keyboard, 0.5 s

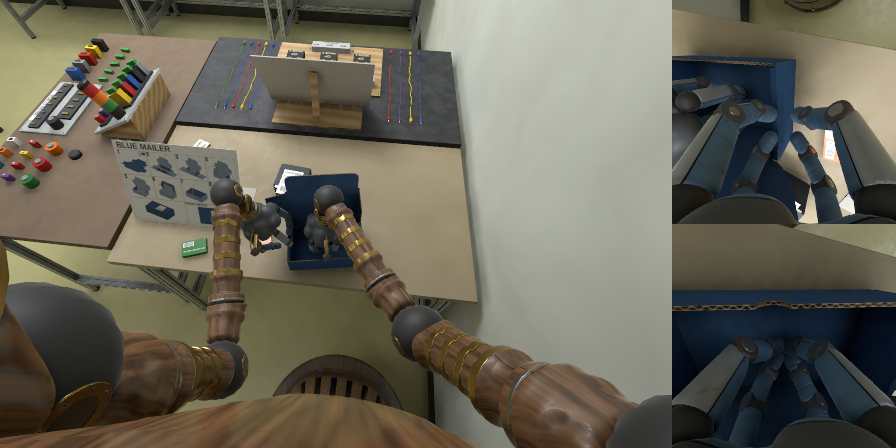R -49 997 490, -10 99 -1, -75 -7 66, 3, tips 0 -11 179, 9 1 179, -2 11 181, -10 -1 180. L -177 929 484, 37 93 3, -61 27 -75, 33, tips 0 26 179, 28 0 179, 0 -26 179, -27 0 179. Base. Camera 1020, 0 87 50, 100 0 0

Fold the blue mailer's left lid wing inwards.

R> d1 f4 w1 k1 j5 x3 thumb 0 19 -16 index -25 0 -27 middle 0 -24 -27 ring 25 0 -28 L> a2 r22 w2 z10 thumb 0 6 0 index 6 -1 -1 middle -1 -8 -1 ring -6 0 0
